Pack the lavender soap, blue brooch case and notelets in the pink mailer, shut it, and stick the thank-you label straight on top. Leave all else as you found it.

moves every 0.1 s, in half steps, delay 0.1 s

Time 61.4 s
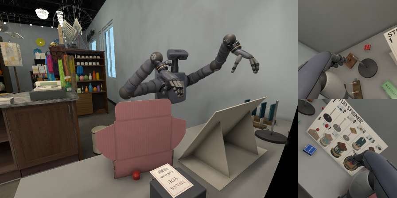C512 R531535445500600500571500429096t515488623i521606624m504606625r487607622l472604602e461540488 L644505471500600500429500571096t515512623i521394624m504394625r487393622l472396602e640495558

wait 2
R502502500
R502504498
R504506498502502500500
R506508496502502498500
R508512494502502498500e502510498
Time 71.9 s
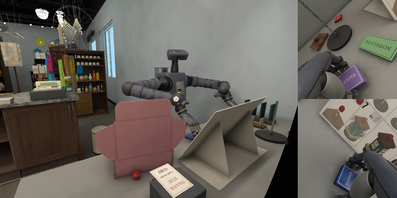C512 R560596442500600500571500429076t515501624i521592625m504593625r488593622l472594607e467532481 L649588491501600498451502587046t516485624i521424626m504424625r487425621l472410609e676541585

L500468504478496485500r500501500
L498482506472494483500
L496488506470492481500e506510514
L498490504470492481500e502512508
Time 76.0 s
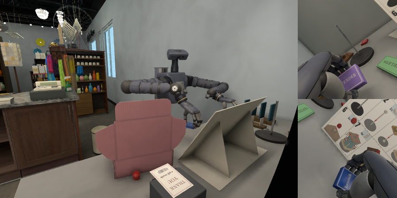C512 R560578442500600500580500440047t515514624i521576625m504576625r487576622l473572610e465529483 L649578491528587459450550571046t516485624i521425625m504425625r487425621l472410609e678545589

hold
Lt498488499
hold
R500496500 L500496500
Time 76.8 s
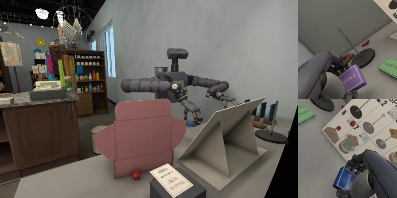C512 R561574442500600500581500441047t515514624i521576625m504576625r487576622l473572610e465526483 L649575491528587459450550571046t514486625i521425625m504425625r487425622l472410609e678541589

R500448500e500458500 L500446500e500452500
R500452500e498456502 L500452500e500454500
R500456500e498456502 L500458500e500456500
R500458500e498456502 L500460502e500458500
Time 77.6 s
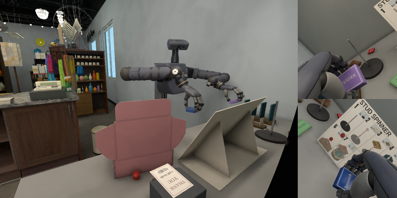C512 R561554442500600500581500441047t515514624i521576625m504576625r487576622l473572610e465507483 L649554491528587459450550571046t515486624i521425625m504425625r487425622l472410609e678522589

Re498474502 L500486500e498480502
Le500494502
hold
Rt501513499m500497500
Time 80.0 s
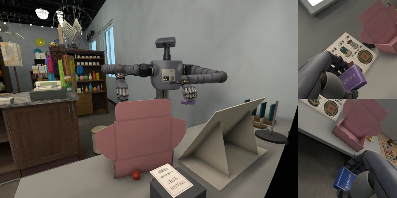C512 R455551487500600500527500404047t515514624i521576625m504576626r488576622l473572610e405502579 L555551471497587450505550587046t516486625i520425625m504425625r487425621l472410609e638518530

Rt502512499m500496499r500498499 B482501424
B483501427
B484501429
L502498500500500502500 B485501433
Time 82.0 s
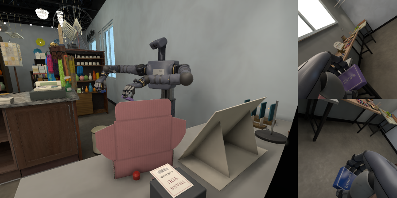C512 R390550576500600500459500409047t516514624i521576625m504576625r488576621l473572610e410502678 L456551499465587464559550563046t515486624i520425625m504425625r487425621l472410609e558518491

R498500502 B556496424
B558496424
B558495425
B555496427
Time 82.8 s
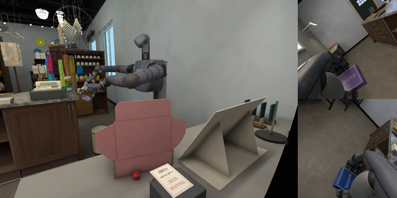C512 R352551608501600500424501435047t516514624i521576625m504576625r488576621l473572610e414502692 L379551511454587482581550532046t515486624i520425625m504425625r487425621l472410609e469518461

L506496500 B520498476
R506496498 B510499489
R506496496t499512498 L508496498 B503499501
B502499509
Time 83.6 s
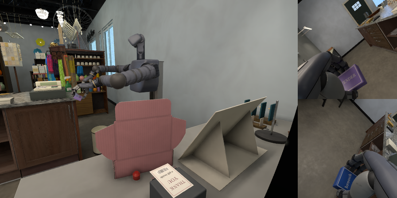C512 R344550609500600500422500438047t515514624i521576625m504576625r488576621l473572610e408502690 L368551510452586484582550529046t515486624i520425625m504425625r487425621l472410609e455518456

B514499549
B515500556
R500500498 L502500498 B517500563
B519500568
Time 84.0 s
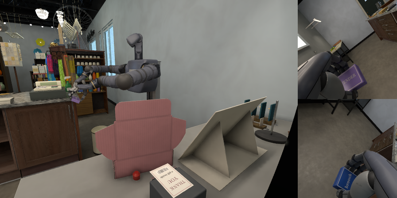C512 R336550584500600500432500427047t515514624i521576625m504576625r488576621l473572610e389502674 L373551490455586477576550540046t515486624i520425625m504425625r487425621l472410609e467518449

R500500498 B520500573
B521501580
R502498498 L502498498 B522501584
L504498498 B523501586
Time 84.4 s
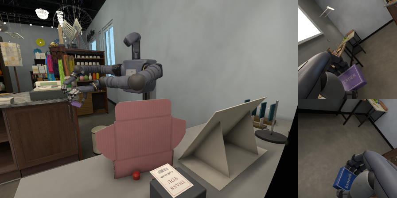C512 R331551547500600500448500415047t515514624i521576625m504576625r488576621l473572610e364502646 L387551463461586468567550555046t515486624i520425625m504425625r487425621l472410609e487518442

B524501587
B524502589
B524502590
B524502588
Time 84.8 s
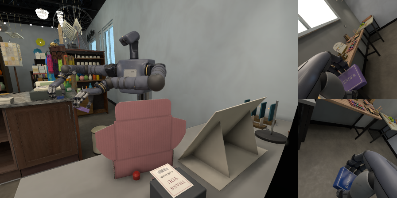C512 R335551502500600500470500404047t515514624i521576625m504576625r488576621l473572610e343502606 L410551434470586460551550570046t515486624i520425625m504425625r487425621l472410609e512518438

B524502586
B523502583
B521502579
B520502574
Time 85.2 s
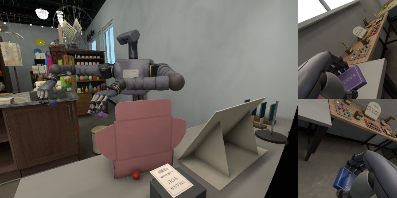C512 R351551460500600500495500400047t515514624i521576625m504576625r488576621l473572610e333502562 L440551412481586454532550580046t515486624i520425625m504425625r487425621l472410609e538518442

B519502568
B518502562
B516501555
Lt501488499i501506499m500503500 B514501547
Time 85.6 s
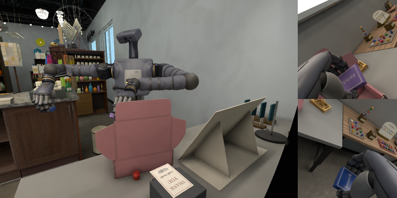C512 R371551428500600500516500401047t515514624i521576625m504576625r488576621l473572610e332502525 L469551400491586451515550585046t515486624i520425625m504425625r487425621l472410609e558518449

R498500504 L498498502 B512501540
B509501533
L498498502 B507501524
B505501515
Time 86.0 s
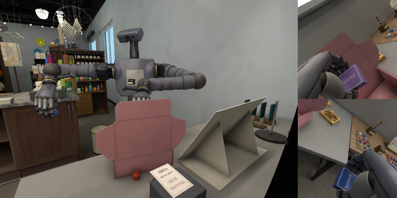C512 R387551411500600500528500404047t515514624i521576625m504576625r488576621l473572610e336502502 L487551396497586450504550586046t515486625i521425625m504425626r487425621l472410609e570518456

R496498504 L496498502 B503501507
hold
hold
hold
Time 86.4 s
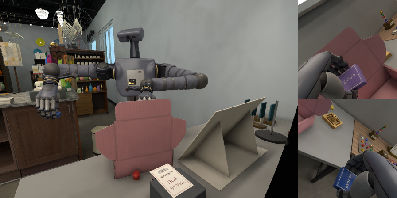C512 R391551407500600500531500405047t515514624i521576625m504576625r488576621l473572610e337502497 L491551395499586450501550586046t516486625i521425625m504425626r487425621l472410609e572518457

hold
hold
L502504500504498500500 B500500500
L502508500508496500500
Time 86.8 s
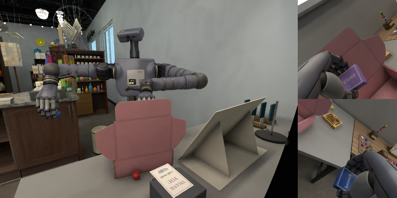C512 R391551408500600500531500405047t515514624i521576625m504576625r488576621l473572610e337502497 L491551395499586450501550586046t516486625i521425625m504425626r487425621l472410609e572518457

L504516500512492502500
L508522498518490502500
L512530496522486503500
L512532496526484505500
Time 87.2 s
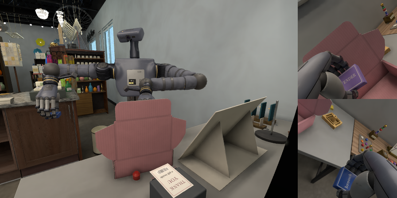C512 R390551408500600500531500405047t515514624i521576625m504576625r488576621l473572610e337502497 L492555395500591458496542591046t516486625i521425625m504425626r487425621l472410609e570519457

L512534496528484505500
L512534494526484503500e488502494
Rt501512499m501496499 L512536496526484503500e488502494
L512534496526484503500
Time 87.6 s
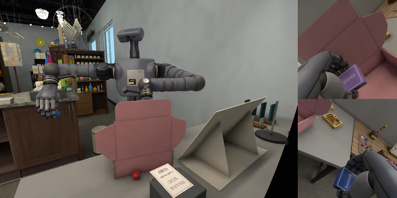C512 R391550408500600500531500405047t515514624i521576625m504576625r488576621l473572610e337502497 L495563394501597478483522596046t516485625i521425625m504425626r487425621l472410609e567521455

L512532496524486503500
L510526496520488502500
L508518498514492502500
L504510500508496502500
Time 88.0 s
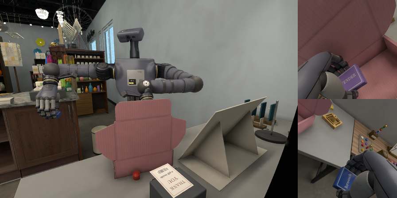C512 R391551408500600500531500405047t516514624i521576625m505576625r488576621l473572610e337502497 L497570394501600496473504596046t516485625i521425625m504425626r487425621l472410609e564523454

L502504500504498500500
hold
hold
hold
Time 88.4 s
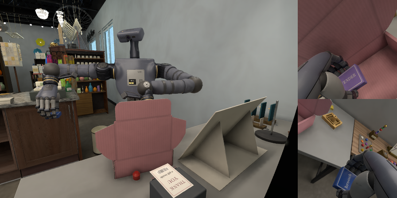C512 R390551408500600500531500405047t516514624i521576625m505576625r488576621l473572610e337502497 L498572394500600500471500596046t516485625i521425625m504425626r487425621l472410609e564523454

L500506500
L500514500
L500530502
L500542502
L500554500e498522506
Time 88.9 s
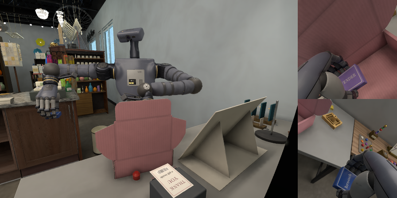C512 R391551408500600500531500405047t516514624i521576625m505576625r488576621l473572610e337502497 L498575394500600500471500596046t516485625i521425625m504425626r487425621l472410609e563525454

L500560500e496524506
L500556500i499507499m500504499e494526506
L500550502e494524506
L500536500e496516504
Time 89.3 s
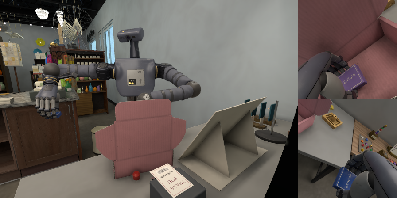C512 R391551408500600500531500405047t516514624i521576625m505576625r488576621l473572610e337502497 L498588394500600500471500596046t516485625i521425625m504425626r487425621l472410609e562531456

L500524500
L500512500
L500506502
hold
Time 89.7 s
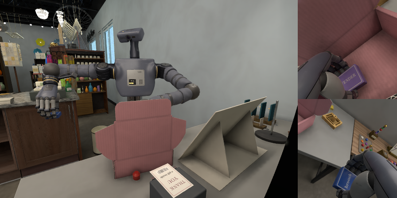C512 R391551408500600500531500405047t516514624i521576625m505576625r488576621l473572610e337502497 L498594394500600500471500596046t516485625i520425625m504425626r487425621l472410609e561534456

hold
R504500500 L502500500t500491499i500505499m500503499
R510502498 Lt500497500i500502500m500501500r500501500
R526506495 Lt500501500i500499500m500499500r500499500l500499500
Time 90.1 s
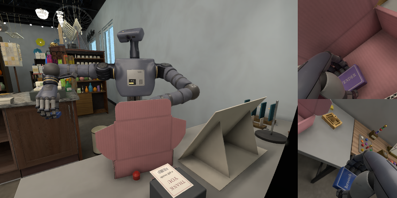C512 R391551408500600500531500405047t516514624i521576625m505576625r488576621l473572610e337502497 L498595394500600500471500596046t516485625i520425625m504425626r487425621l472410609e561534456

R544510491t499513499 Lt500502500i500498500m500498500r500497500l500498499
R566514488 L500496500t500503500i500497500m500496500r500496500l500496499
R584520484 L500490500t500504500i500496500m500495500r500495500l500495498
R594522480 L500476500t500507500i500491500m500490500r500490500l499492497
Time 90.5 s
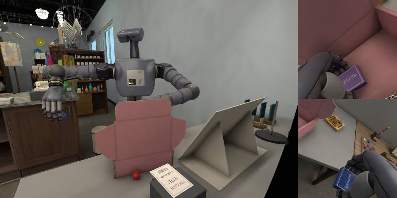C512 R400553406500600500531500405047t515514624i521576625m505576625r488576621l473572610e339507489 L498594394500600500471500596051t516488625i520422625m504422626r487422621l473409609e561534456

R601522478 L502462500t499504500m500492500r500492500l500497499
R602522480500502500500 L504442502l500501500
R600524480e560546417 L508428504l500504502e516462494
R600524480 L522426513504504502500l500504502e532458503
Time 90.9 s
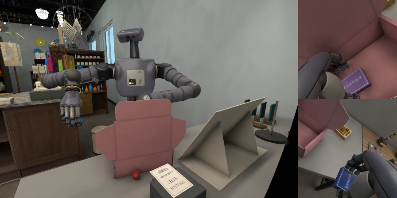C512 R422558401500600501531500405047t515514624i521576625m505576625r488576621l473572610e348520470 L498586394500600500471500596065t515493625i521414625m504413626r487413621l472404607e563531456

R600522480 L540436521508508502500l500505502e546462513
R600522480 L559452531512512502500
R600522480 L575466540514516502500
R602522480 L585476546516516502500
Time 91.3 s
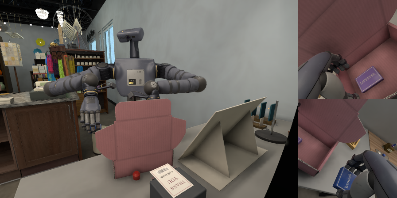C512 R444563396500600501530501405047t515514624i521576625m505576625r488576621l473572610e364529453 L506572399499600505476495597065t515493625i521414625m504413626r487413621l472411609e573522459

R600524480498502500500 L589480548516518502500
R596524480 L591482548516518502500e574476568
R590520482 L591482548514518502500e568472572
R574516486 L589482548512518502500
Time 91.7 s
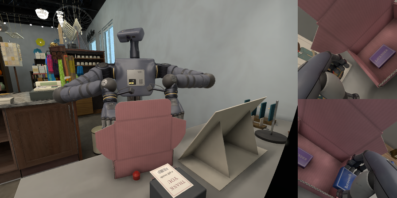C512 R467569391500600500530500404047t515514624i521576625m505576625r488576621l473572610e384536442 L526567410499599517489483598065t515493625i521414625m504413626r487413621l472412610e591518473

R554512491 L589484548510518502500
R530506495e528500491 L589484550506518500500
R514502498e512494494 L589486550504518500500
L589488550502518500500
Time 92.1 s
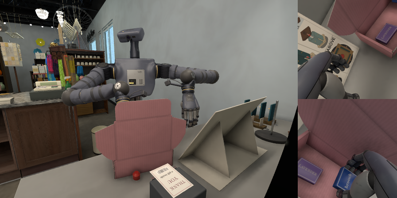C512 R479571389500600500530500404047t515514624i521576625m505576625r488576621l473572610e396537438 L546564421501597523503477597065t515493625i521414625m504413626r487413621l472412610e604514491

R500500500 L589494552500518500500
Rt501513499 L589502552500518500500
L589508550502518500500
L589514548500518498500
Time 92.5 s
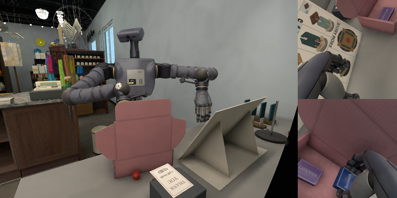C512 R480572389500600500530500404047t515514624i521576625m505576625r488576621l473572610e396537437 L566562432504597523517476596065t515493625i521414625m504413626r487413621l472412610e611510512

L589518550500518500500
L589520550498518502500
L589522550496518502500
L589524552492518502500
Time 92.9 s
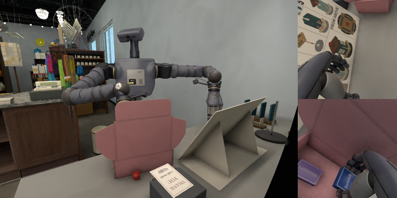C512 R480572389500600500530500404047t516514625i521576625m505576625r488576621l473572610e396537437 L587566443506597522530477593065t515493625i521414625m504413626r487413621l472412610e613507531

L589524552490518504500
L589524552488518506500
L589526552486518508500e493494544
L589526552486518508500
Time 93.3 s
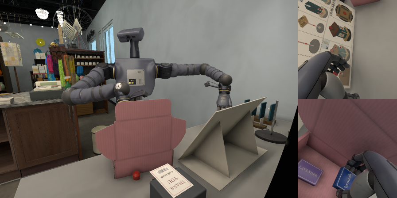C512 R480572389500600500530500404047t516514625i521576625m505576625r488576621l473572610e396537437 L606571454506599514543485589065t515493625i521414625m504413626r487413621l472412610e611502544

L587526548486518506500
L573534542488516504500
L557538533490512504500
L538540521494508502500
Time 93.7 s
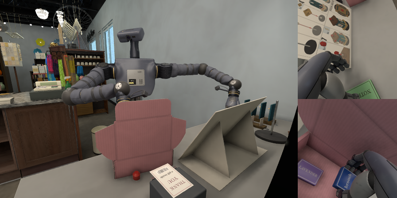C512 R480572389500600500530500404047t516514625i521576625m505576625r488576621l473572610e396537437 L625578464501600503554497584065t515493625i521414625m504413626r487413621l472412610e610502549

L520540512498506500500
L508530504
L502520502
L498510500500500500500
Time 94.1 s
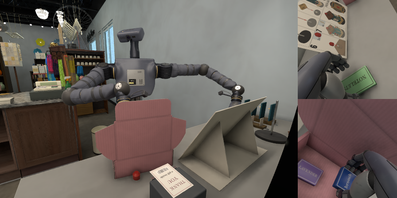C512 R480572389500600500530500404047t516514625i521576625m505576625r488576621l473572610e396537437 L631586467500600500558500582065t515493625i521414625m504413626r487413621l472412610e611504545

hold
hold
hold
R500508500 L500500500t500508500i500491500m500492500r500491500l500492497
R500518500 L500502500
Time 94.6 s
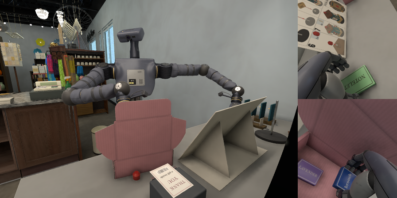C512 R480572389500600500530500404047t516514625i521576625m505576625r488576621l473572610e396537437 L631587467500600500558500582065t515493625i521414625m504413626r487413621l472412610e611504545

R498534500 L502504500
R498548500 L502506498
R498558500 L502510498
R500564502 L502512498t500501500
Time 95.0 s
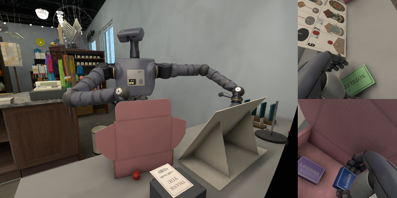C512 R480579389500600500530500405047t516514625i521576625m505576625r488576621l473572610e396540439 L631588467500600500558500582081t515501625i521405625m504405626r487404622l472404607e611504544

R500558502500498500500 L500516498
R500548500t499512498m499496499 L500520500
R500534500 L502522500
R500520500 L500522500
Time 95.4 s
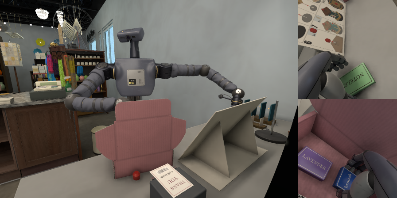C512 R480591389500600500531500405047t516514625i521576625m505576625r488576621l473572610e396546442 L631592467500600500558500582082t515502625i521405625m504405626r487404621l472404607e611505542

R500510500 L500516500
R500504500 L500510500
hold
hold
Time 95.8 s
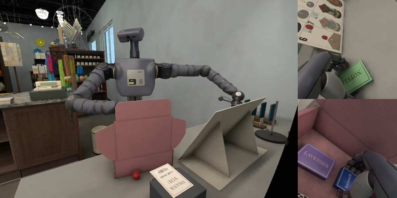C512 R480595389500600500531500405047t515514624i521576625m504576625r488576621l473572610e397547443 L632596467500600500558500582082t515502625i521405625m504405626r487404621l472404607e612506540

Rt500509499i500495499m500497499r500499500 Lt500497500i500504500m500504500r500504500l500504501
Rt500503500i500498500m500499500 Lt500496500r500505500l500504502
Rt500499500i500501500m500501500r500501500l500501500 Li500504500m500505500r500505500l500502501
Rt500498500i500502500m500502500r500502500l500503500 Lt500497500i500504500m500505500r500505500l500508501
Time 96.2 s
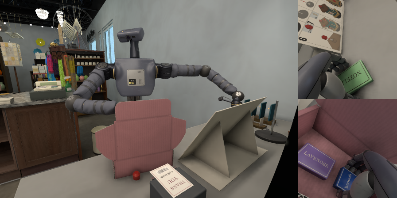C512 R480595389500600500531500405048t515513624i521576625m504576625r488576621l473572610e397547443 L632596467500600500558500582076t515499625i521408625m504408625r487408621l472407608e612506540

Rt500497500i500504500m500504500r500504500l500504500 Lt500497500i500505500m500505500r500505500l500508501
Rt500496500i500504500m500504500r500505500l500505500 Lt500497500i501505500m500505500r500505500l500507501
Rt500493500i500509500m500510500r500510500l501513500 Lt500497500i501505500m500505500r500505500l500505500
Rt500496500i500508500m500508500 Lt500497500i500505500m500505500r500505500l500505500
